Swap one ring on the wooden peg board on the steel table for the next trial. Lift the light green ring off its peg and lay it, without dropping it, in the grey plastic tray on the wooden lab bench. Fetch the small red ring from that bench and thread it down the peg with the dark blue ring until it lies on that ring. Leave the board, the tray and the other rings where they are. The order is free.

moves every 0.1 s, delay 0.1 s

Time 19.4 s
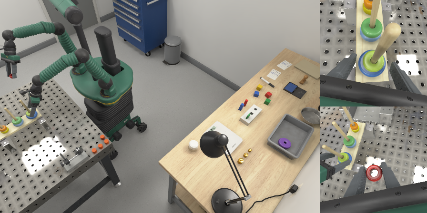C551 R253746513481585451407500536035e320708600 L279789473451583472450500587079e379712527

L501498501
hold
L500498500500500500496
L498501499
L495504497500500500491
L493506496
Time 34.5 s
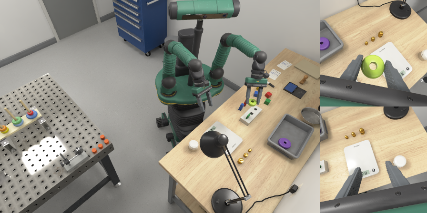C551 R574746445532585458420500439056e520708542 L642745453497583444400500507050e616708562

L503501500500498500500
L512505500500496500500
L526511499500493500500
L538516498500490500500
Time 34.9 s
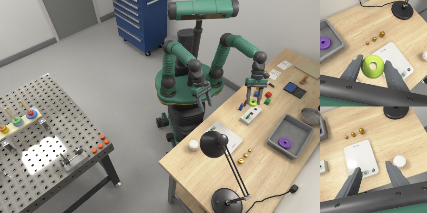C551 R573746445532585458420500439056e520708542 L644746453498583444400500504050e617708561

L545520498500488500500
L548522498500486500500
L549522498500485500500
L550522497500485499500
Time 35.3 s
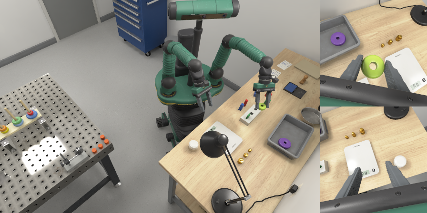C551 R573746445532585458421500439056e520708542 L662755451507583445401500487050e620709557

L550522497500486499500
L550522497500486499500
L550522498500485499500
L550522498500485499500
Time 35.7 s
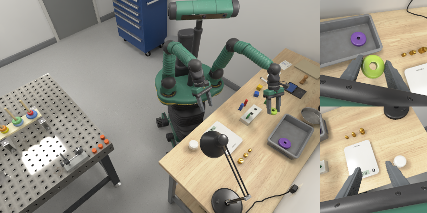C551 R573746445532585458420500439056e520708543 L683765450518584448406500467050e625711549

L549522498500486500500
L549522498500486500500
L549523497500486499500
L548524497500486499500
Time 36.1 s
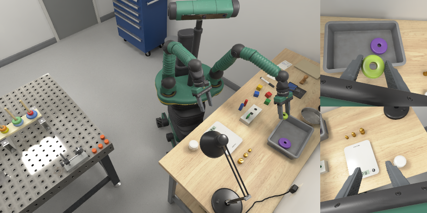C551 R573746445532585458421500439056e520708543 L704775449528584454414500448050e633715539

L541526497500488499500
L533529498499490499500
L523534498499493499500
L515537498500496499500
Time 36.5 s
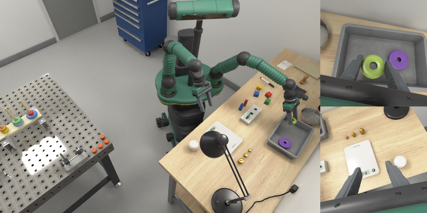C551 R573746445532585458421500439056e520708543 L722788448535584460425500434050e641723529

L508538497500498499500
L503536497
L500527499
L499516500
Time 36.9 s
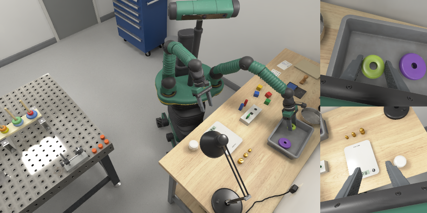C551 R573746445532585458420500439056e520708543 L727804447537584461427501431050e645728524

L498510500
L498508500
L499507500
L499506500
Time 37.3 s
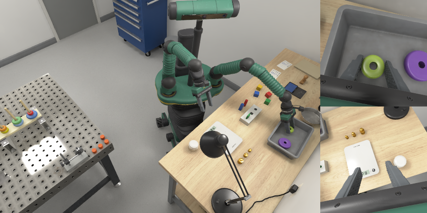C551 R573746445532585458420500439056e520708543 L727811446538584461427501431050e646729523

L499503501
hold
hold
hold
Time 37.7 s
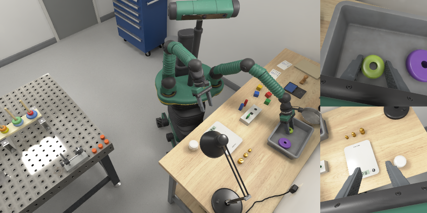C551 R573746445532585458420500439056e520708543 L727813446538584461427501431050e647730523

hold
hold
hold
L500498501500500500517
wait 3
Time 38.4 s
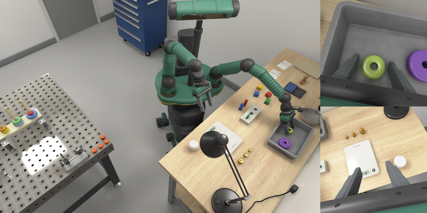C551 R573746445532585458420500439056e520708543 L728813446537584461427500431067e647730523

L498495501
L498490501
L497480502
L496469504
L494460506
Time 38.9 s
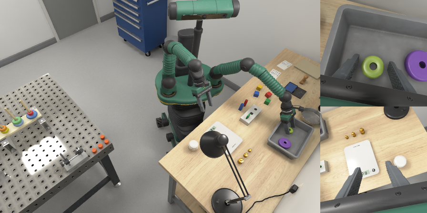C551 R573746445532585458420500439056e520708543 L727809447537584461427500431067e646729524

L491455509
L487453513
L483455518
L481459520
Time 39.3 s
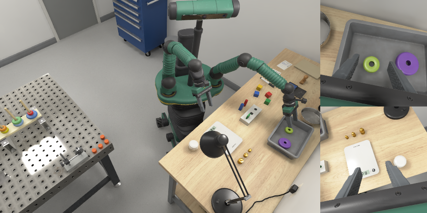C551 R573746445532585458420500439056e520708543 L724792450538584461427500431067e641722529

L481465520
L485473516
L489482511
L494490507
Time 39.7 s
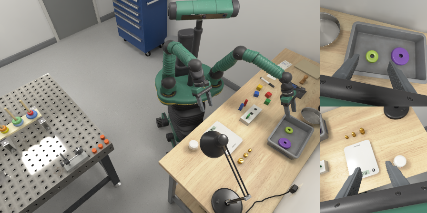C551 R573746445532585458420500439056e520708543 L717778458538584460427500431067e634716538

L497495503
hold
hold
hold
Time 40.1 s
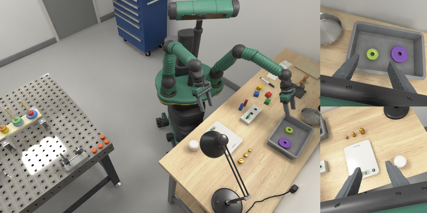C551 R573746445532585458420500439056e520708542 L716775459538584461427501431067e633715540

hold
hold
hold
hold
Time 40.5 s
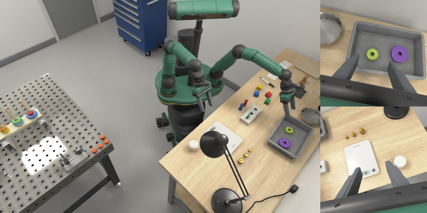C551 R573746445532585458420500439056e520708543 L716775459537584461427501431067e633715540

hold
hold
hold
hold
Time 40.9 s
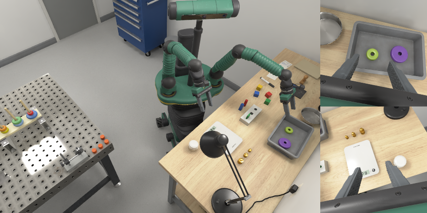C551 R573746445532585458420500439056e520708543 L716775459537584461427501431067e633715540

done
